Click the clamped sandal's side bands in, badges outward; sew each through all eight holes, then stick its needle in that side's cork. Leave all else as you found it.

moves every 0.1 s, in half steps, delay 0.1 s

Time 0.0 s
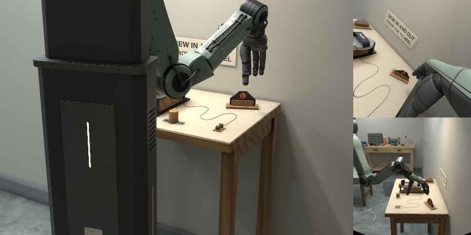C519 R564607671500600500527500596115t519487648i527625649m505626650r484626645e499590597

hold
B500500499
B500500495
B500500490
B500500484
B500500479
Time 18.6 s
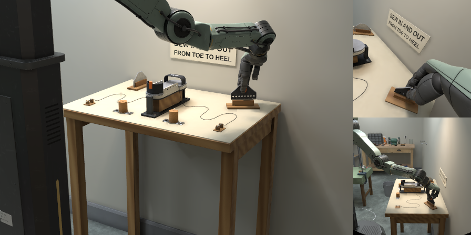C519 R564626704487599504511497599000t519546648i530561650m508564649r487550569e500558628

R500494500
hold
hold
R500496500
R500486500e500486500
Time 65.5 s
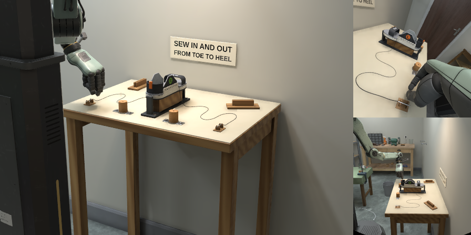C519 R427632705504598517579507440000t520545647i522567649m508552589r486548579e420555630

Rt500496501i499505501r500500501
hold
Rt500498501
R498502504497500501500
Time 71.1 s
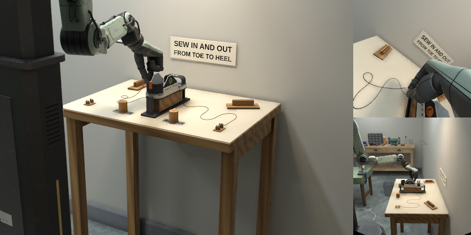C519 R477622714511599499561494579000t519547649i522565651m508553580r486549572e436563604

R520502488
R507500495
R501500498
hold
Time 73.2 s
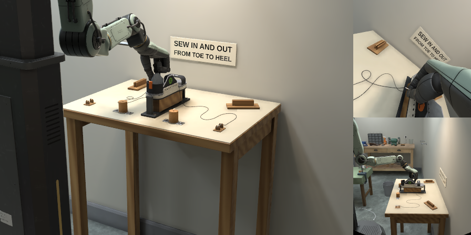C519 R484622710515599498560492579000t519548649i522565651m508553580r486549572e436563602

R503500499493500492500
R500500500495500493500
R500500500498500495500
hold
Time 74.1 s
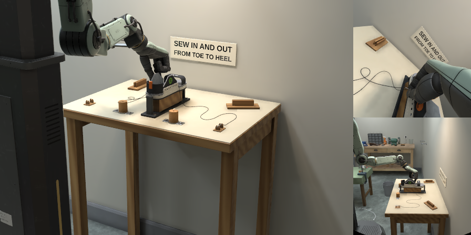C519 R485622709522597494560491580000t519548649i522565651m508553580r486549572e436563603

Rt500497499i500502499m500499506r500499505
Rt500493500i499507500m500499509r500499507
Ri499508499r500499506
Rt500495500
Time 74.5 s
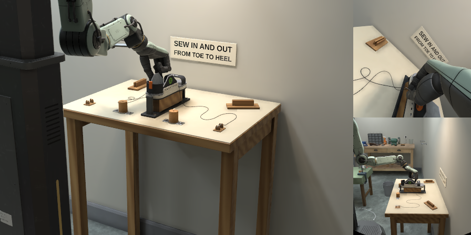C519 R485622709522597494560491580000t519543648i522568650m508552588r486549577e436563603

Ri499502500r500500502
Ri500501500
hold
hold
hold
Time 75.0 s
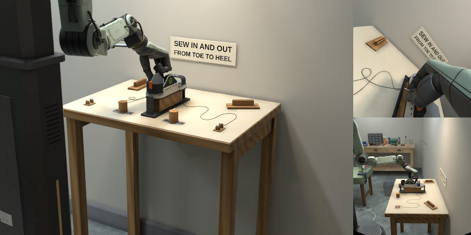C519 R485622709522597494560491580003t519540648i521572650m508552590r486549580e436563603

R494496503492500486500
R487492507484500475500t501502500i500499500m500500499r500500499
R483488511482500470500t501504499i500497499m500500497r500500496
R483488511482500467500i500496499m500499496
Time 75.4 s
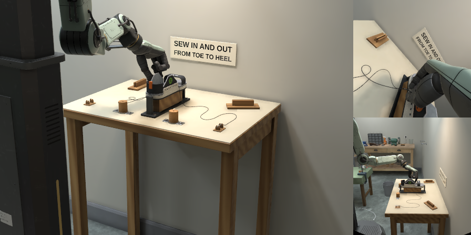C519 R484621710534593487558490581002t520541648i522571650m508552589r486549579e435563605

R482490508481500469500t500499500i500501500m500500501r500500501
R484490509481500469500t500502500i500499500m500500501r500500501
R486490508481500469500m500501498r500501498
R486492508483500472500m500500496r500500496
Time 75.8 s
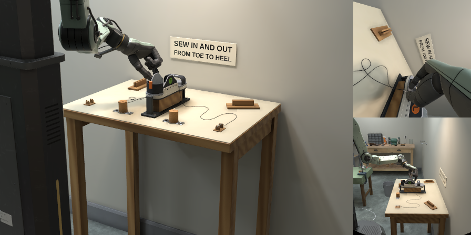C519 R481618711553581476556487582000t520543648i522570649m508552588r486549578e433561612

R491496504491500484500t499497501i499503501m499500502r500499502
R497498501497500494500t499496501m500500503r500499504
Rm500500503
Ri500501500m500500502
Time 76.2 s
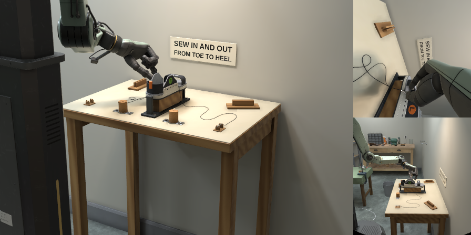C519 R480617712564571470554486583001t519542649i521571650m508552588r486548579e431560617

hold
hold
hold
hold
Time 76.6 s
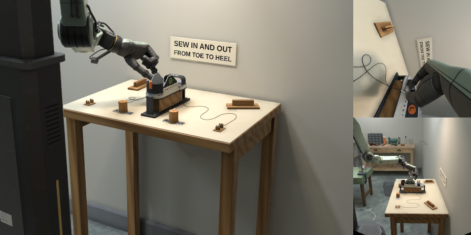C519 R480617712564571470554486583002t519541649i521572650m508552590r486548579e431560617

R501510498498498499500
R503520499496498498500
R503524499497498496500
R502522501497496496500
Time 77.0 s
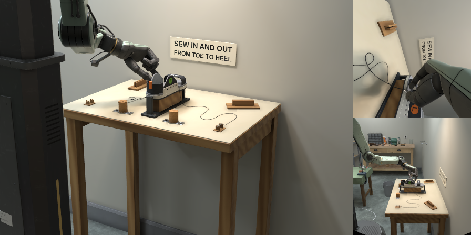C519 R480619711565570470553487584002t519541649i521572650m508552590r486548579e431560618

R503522499496496495500
R504520497496498495500
R503514499
hold
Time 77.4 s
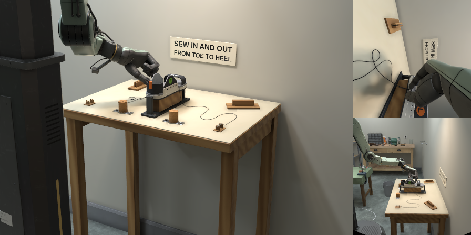C519 R481624711568567469551487585002t519541649i521572650m508552590r486548579e431559619

R500500500
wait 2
Rt500504500i500498500
Rt500505500i500496500
Rt500505500
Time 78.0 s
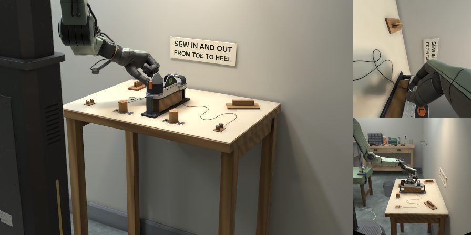C519 R481624711568567469551487585001t519542649i521572650m508552590r486548579e431559619

Rt500505500i500496500
Rt500504500i500496500
Rt500504500i500496500
Rt500502499i500498499
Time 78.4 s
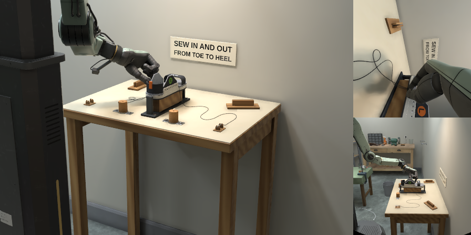C519 R481624711568567469551487585000t519547649i522567650m508552590r486548579e431559619

Rt501505498i501495498m500500497r500500498
Rm500499496r500500496
Rt501505498
Ri501495499m500500496r500500496
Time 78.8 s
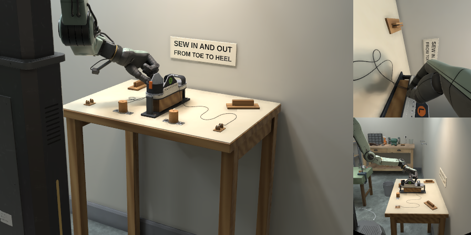C519 R481624711568567469551487585000t520548648i522567650m508552588r486548577e431559619

Rt500505499m500500496r500500497
R500498500502500501500m500500496r500501497
R500496500503500506500
R500496500506500510500m500501498r500501498
